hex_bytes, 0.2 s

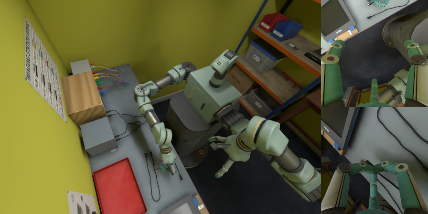R 130 861 166, 24 84 -49, -37 55 75, 2, tips 0 -9 130, 7 2 133, -10 3 133. L 316 589 172, 0 100 0, -50 0 87, 142, tips 0 82 147, 71 -41 147, -71 -41 147. Base. Camera 1714, 7 82 56, 100 -9 0

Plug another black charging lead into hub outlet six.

88D86362B8208C9924FFF8008008007F380580180F7FC800800800800800800800000800800800800800800800800800800800800
